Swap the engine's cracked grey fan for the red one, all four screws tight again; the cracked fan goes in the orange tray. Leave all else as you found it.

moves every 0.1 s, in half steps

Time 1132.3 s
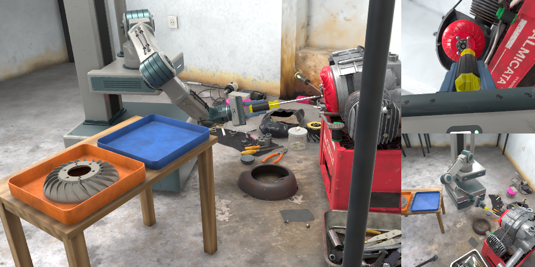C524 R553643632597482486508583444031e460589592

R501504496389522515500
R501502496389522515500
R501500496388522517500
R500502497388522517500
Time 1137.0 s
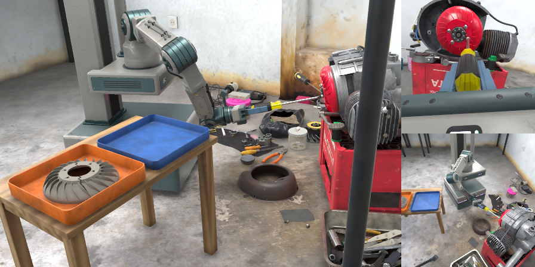C524 R555644631597482486483487402031e477579597

R504498505612478483500
R504496505612478483500
R504496505612478483500
R502494504612478483500
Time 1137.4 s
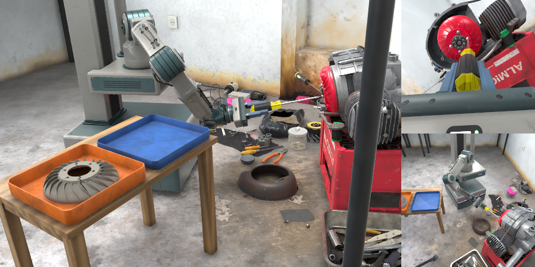C524 R555644632597482486500561421031e467585594

R502492504612478483500e449532491
R502492501612478483500e448532492
R502492501610478482500e449530494
R503494500610478482500e454532497
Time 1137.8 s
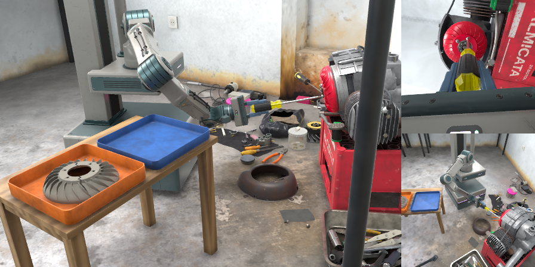C524 R555643632597482486516598487031e457591592

R501492498610478482500
R501492498610478482500
R501492498603480484500
R501494498570486488500
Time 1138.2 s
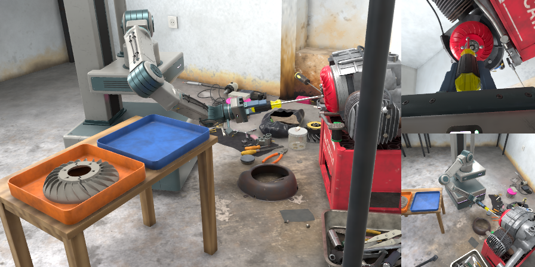C524 R555642632597482486522579558031e448597592

R501496498
R494500501
R488502503491502498500
R487504500451510505500
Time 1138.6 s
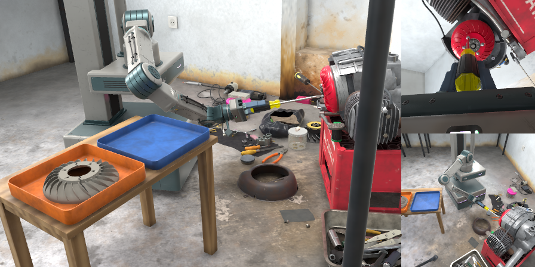C524 R554642632597481487523576561031e446598592

R496502499407518512500
R501502498381522516500
R502504497375524517500
R502504497375526517500
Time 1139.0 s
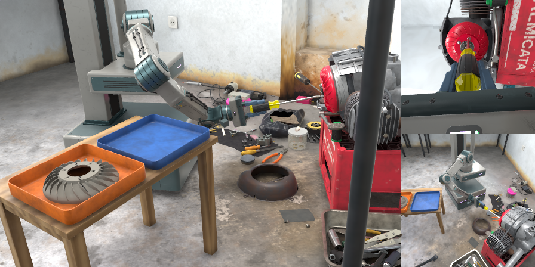C524 R553643631597481487516597481031e454592591

R502504497377526516500
R501502498377524516500e548472507
R502502497375524517500
R502502497375524517500
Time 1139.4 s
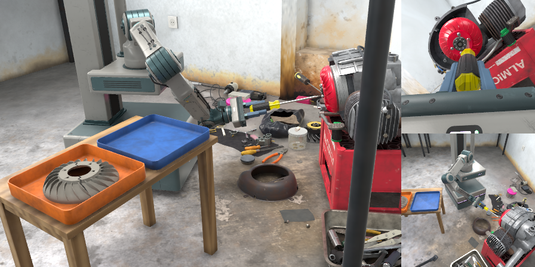C524 R554643631597481487497548412031e464586593

R501504498375524517500
R501502498377524516500
R502500501377526516500
R500498500377526516500
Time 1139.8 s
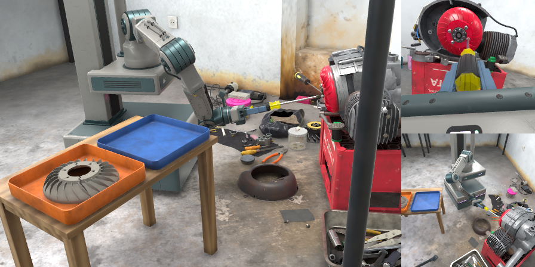C524 R554644630597481487482474405031e476579596

R500500500382524518500
R504498498415516512500
R507498501452510506500
R504498498482504501500
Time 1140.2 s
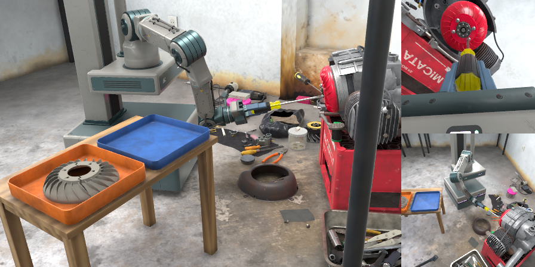C524 R554643631597481486477422441031e485575601

R502498497
R502496494
R501496496
R501496496
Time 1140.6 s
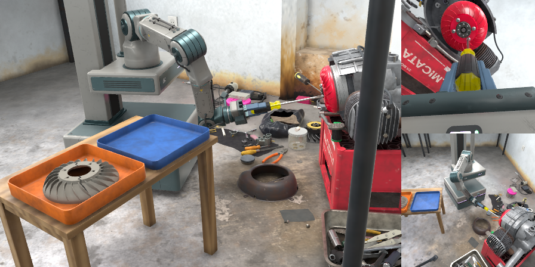C524 R554643630597482487478422442031e485574601

R501496496
R502496494
hold
R506498499
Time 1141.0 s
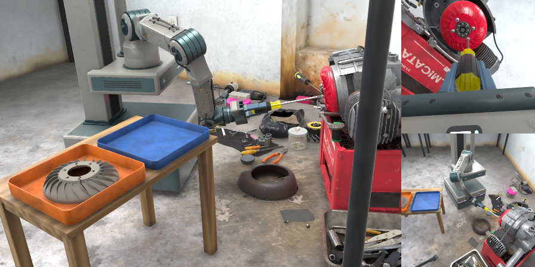C524 R555643629598482488478422442031e485573601

R508500503
hold
hold
hold
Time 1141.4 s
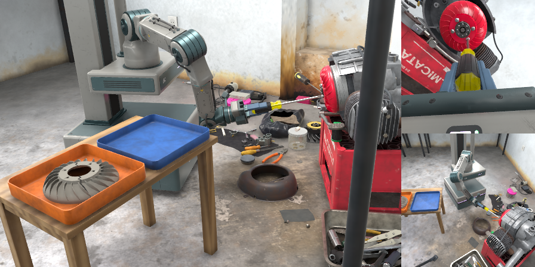C524 R555643630597481487477422442031e485574601

R503500502543492493500e474512485
R504502505587484489500
R504502505611480485500
R505500506612478486500
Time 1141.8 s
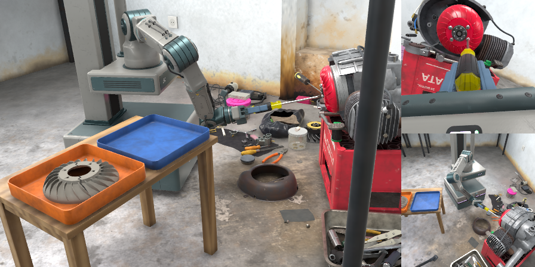C524 R555644630597481486480468407031e478578598

R504500505612478486500e445534480
R502498507612478486500
R502498507611478485500
R502496507611478485500
